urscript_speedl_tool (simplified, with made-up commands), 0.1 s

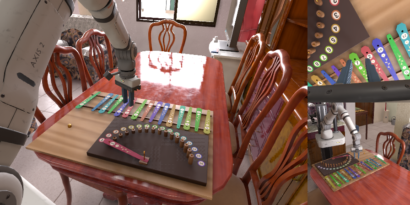R -98 412 697, 0 100 0, -74 0 68, 28. Base. Camera 513, 2 51 86, 100 -3 0

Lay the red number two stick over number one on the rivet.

speedl(in_tool([-0.170, 0.102, 0.058, -0.02, -0.01, -1.27]), a=5)
rq_move(189)
set_base([0.000, 0.000, 0.00])
